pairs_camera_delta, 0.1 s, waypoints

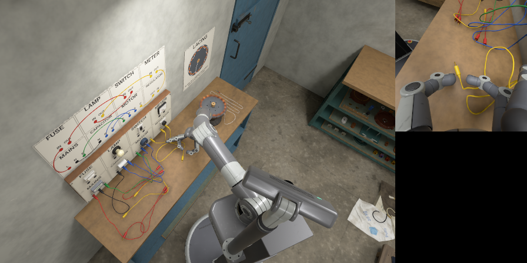R -87 130 1696, -46 85 24, -87 -49 6, 20, tips 0 -23 158, 30 124 157, 0 20 160, -30 125 156. Base. Camera 2381, 7 -53 -85

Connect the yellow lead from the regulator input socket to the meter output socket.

position x=+0 y=+3 z=+1 rotation rx=-0.1 ry=+0.3 rz=+0.1 grip=+1 thumb thumb_x=+0 thumb_y=+0 thumb_z=+0 index index_x=+0 index_y=-1 index_z=+1 middle middle_x=+0 middle_y=+0 middle_z=+0 ring ring_x=+0 ring_y=-1 ring_z=+1 | base forward=+0 left=+0 turn_left=+0.0
